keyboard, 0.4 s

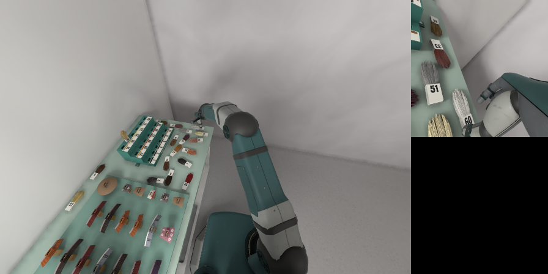R -43 673 678, 3 100 2, -36 0 93, 29, tips 15 17 125, 16 78 126, 6 43 74. Base. Head 13 50. Camera 715, 0 77 64, 100 0 0

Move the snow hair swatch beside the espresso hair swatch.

> f6
